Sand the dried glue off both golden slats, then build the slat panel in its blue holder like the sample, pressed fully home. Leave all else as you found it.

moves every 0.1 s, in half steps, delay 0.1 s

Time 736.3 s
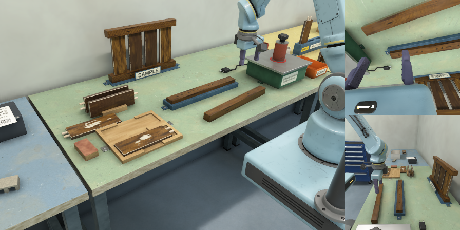C532 R568610516500600500420500441072e588499464

hold
B500505500
B500518500
B500532500
B500538500
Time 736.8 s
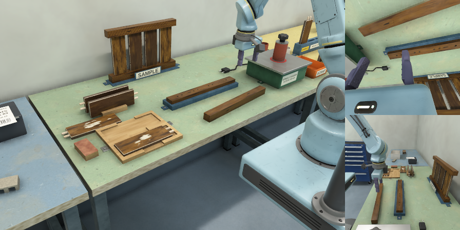C532 R562610512500600500420500441072e582499459

B500532500
B500518500
hold
hold
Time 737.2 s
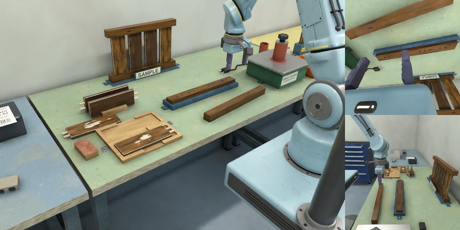C532 R555610506500600500420500441072e575499454

hold
hold
hold
R463506476497486500500
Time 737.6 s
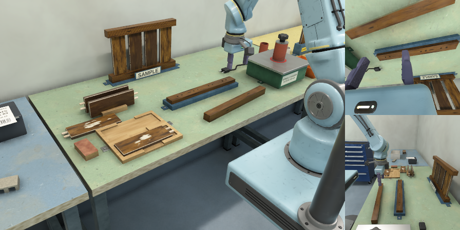C532 R555610507500600500420500441072e575499454

R426512451494474498500
R412512437494468498500
R417506434496468499500
R423504430498466499500
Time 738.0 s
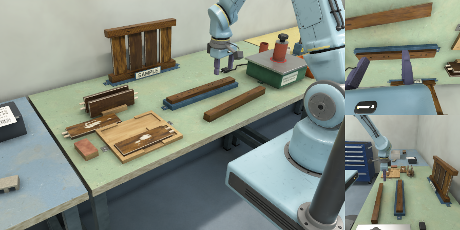C532 R540612496501600497432499426072e570499452

R423502430500466500500
R421502432500468500500
R423502433500468500500
R420504433500466500500
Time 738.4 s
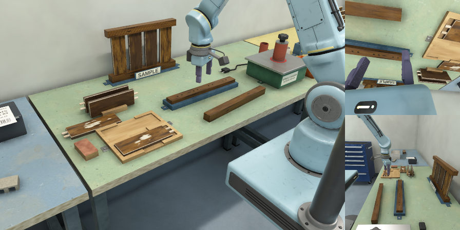C532 R522612481503600497453499412072e562499446

R419506438502464501500
R415508440502464501500
R413510441502464501500
R411514444502464501500
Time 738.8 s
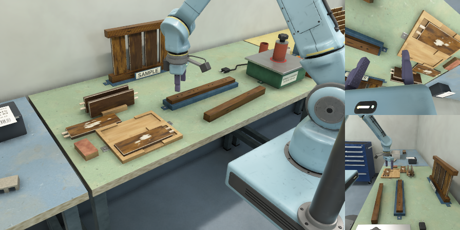C532 R502614465503600499483500402072e550503441

R408516450502464501500
R408520457502464501500
R406522461500466503500
R406526469500466503500
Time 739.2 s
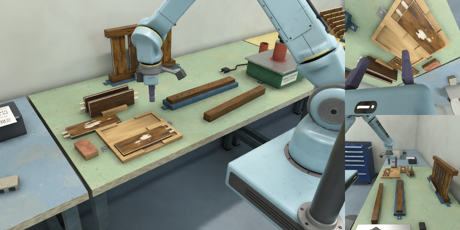C532 R481618455502600501510501401072e538511439

R405530476502466501500
R404536480502466501500
R404538486501468498500
R403542493501468498500
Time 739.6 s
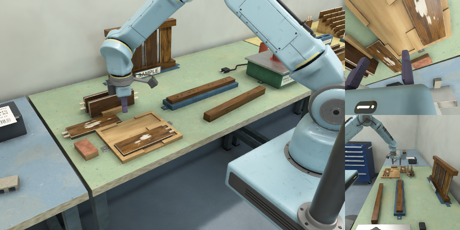C532 R460625450502600502535501406072e524525439

R405546500501470496500
R417546507502474494500
R426546512504478493500
R443542514508484488500
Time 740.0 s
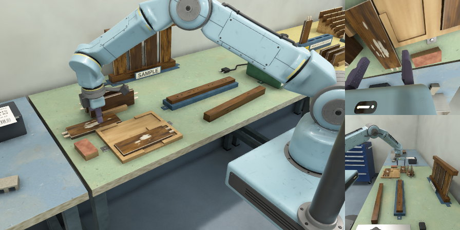C532 R443634451505600504552501415072e513542438

R460538513509488484500
R479522509508494488500
hold
hold
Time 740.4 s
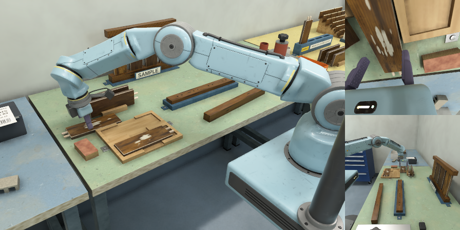C532 R435641453514598510559500419072e504563434

hold
R500500500
R500506497
R499518492500504500500
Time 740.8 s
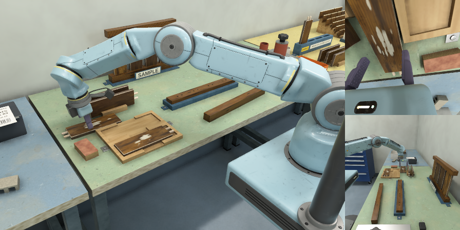C532 R436641453514598510558500419072e504562434

R499528492500506500500
R498526496
R499520502500500500493
R496510505
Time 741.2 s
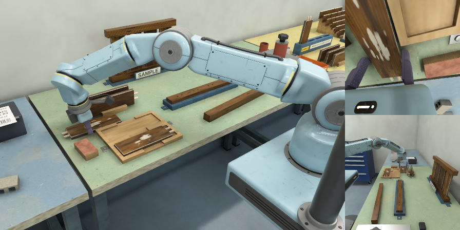C532 R435646452514598510556500417072e503565433

R496502507
hold
R500500500
R500500500500500500460
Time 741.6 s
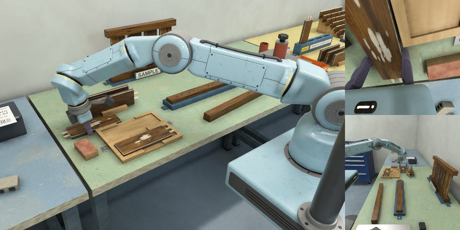C532 R435647453514598510556500417065e503568433

R500500500500500500460
R500500500500500500490
R500500500500500500490
R500500500500500500490
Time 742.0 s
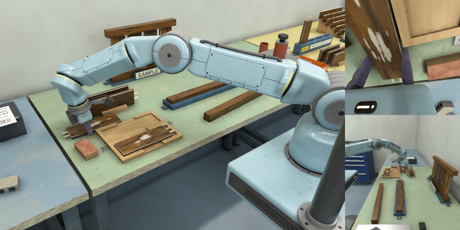C532 R435647453514598510556500417062e503568433

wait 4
R500482500
R503464500
R523460501
R544470501501500498500
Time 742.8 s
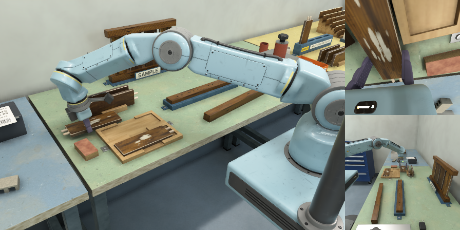C532 R436642453514598510557500418062e504561434

R562482501501498498500
R574492498503496497500
R581496498
R579498500503498497500
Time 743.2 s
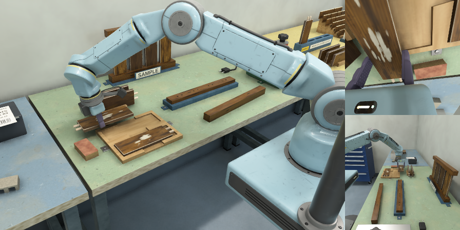C532 R448639453515598511558500418062e510547436

R577498500501498496500
R575498499501498496500
R555506500
R533516499
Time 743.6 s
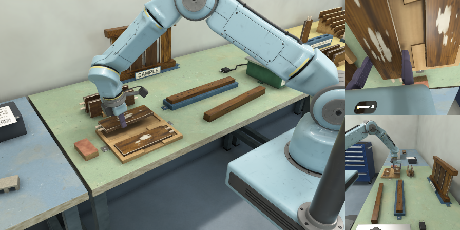C532 R465639453517598512559500419062e517534437

R516514500501500498500
hold
hold
R497498500
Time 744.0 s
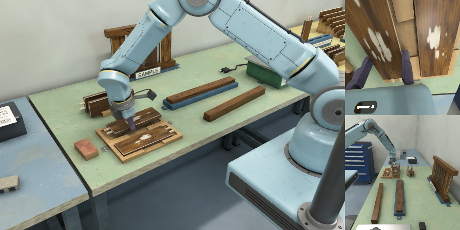C532 R470641453518598513559500419062e518533437

hold
R498506499
R498512499501498498500
R498512499
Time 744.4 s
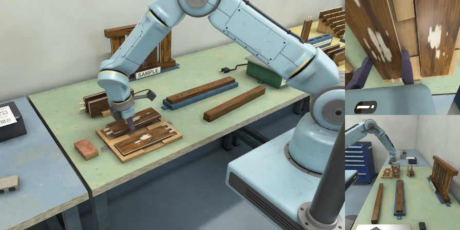C532 R469642453518597513560500420062e517534437

R498510499
R498508499499500502500
R497504497
R498502499497500503500
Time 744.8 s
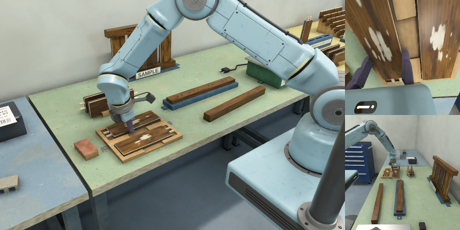C532 R469644452518598513560500420062e516535437

R498504499498500506500
R500504500496500505500
R502502501497500503500
R502502501
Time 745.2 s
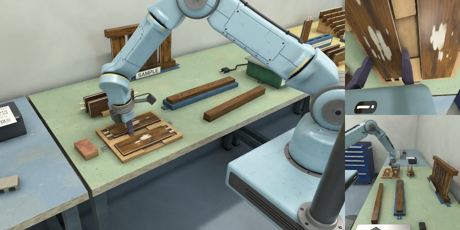C532 R469644452514598511560500420062e517535439

hold
hold
R500500500500500500510
R500498500
R501490498
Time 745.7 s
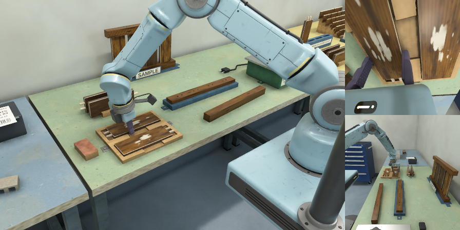C532 R469644452514598511560500420066e517534439

R501482496
R498470493
R492462491500502500500
R488470490499516502500
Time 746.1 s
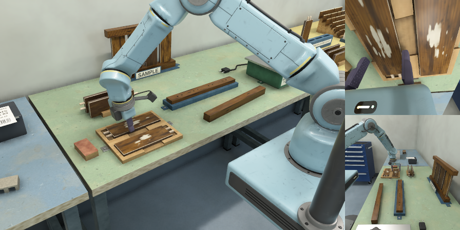C532 R469641451514598511560500420072e519532438

R486482488500530503496
R482488487502534504500
R478488483500536506500
R472492481500536506500
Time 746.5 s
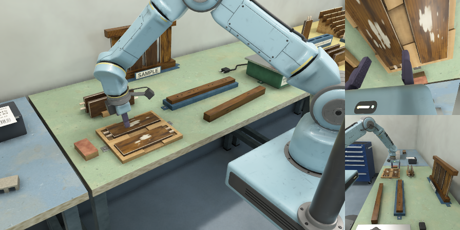C532 R466636449514599509544502410068e519530436

R469494478500536503497
R464494474500536503500
R463496476500534506500
R461498474500536506500
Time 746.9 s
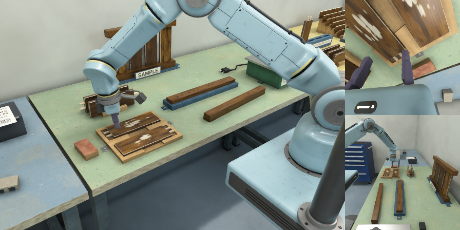C532 R458634443512599505514503401065e515533431

R458500472500536506496
R457502471502536504500
R458502472500536503500
R458502472499534504500
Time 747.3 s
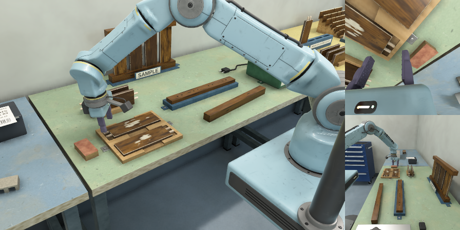C532 R450634438510599503489504401061e512537427

R460504473500536506497
R461506474500536506500
R464508477500534506500
R467510480502534504500
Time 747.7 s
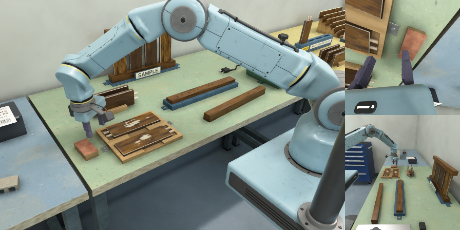C532 R440635431506600500459503409058e507544421

R470510479502536504500
R475510483500536506500
R479512487499536504500
R485512493499536504500
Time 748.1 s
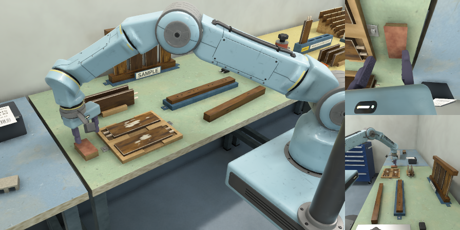C532 R434637427502600500436502423058e504549417

R491514495502532504500
R497508497500520503500
hold
hold
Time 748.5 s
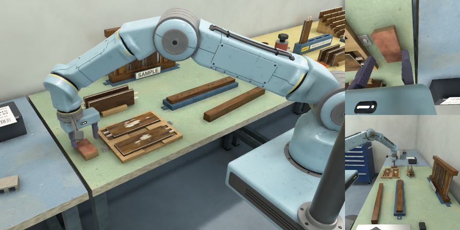C532 R432639426500600500423500437058e504551416

hold
R498512496502498501500
R498524493502496501500
R500526494
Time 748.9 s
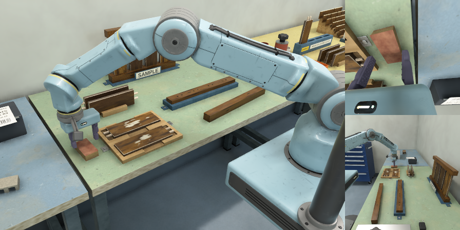C532 R432640426500600500423500437058e504551415

R501518498500500500486
R507510504
R511504509
R508498507
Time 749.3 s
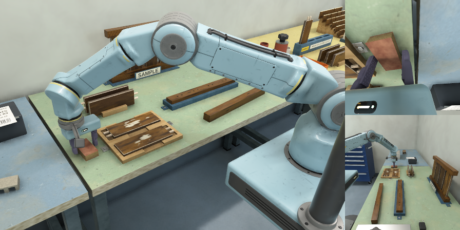C532 R432644425500600500423500436048e503553415

hold
R500500500
R500502500500500500460
R500500500500500500460
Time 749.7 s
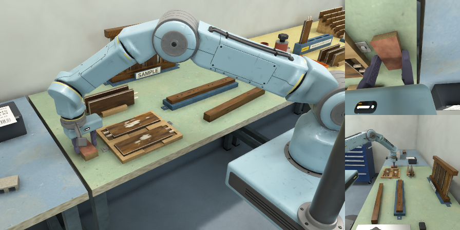C532 R433644426499600500423500436044e503552416

R500500500500500500460
R500500500500500500490
R500500500500500500490
R500500500500500500490
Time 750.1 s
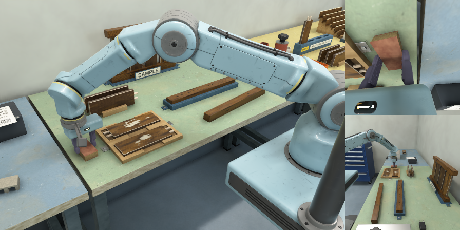C532 R433644426499600500423500436041e503552416

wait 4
R509480511
R520462523
R539462547
R557480568
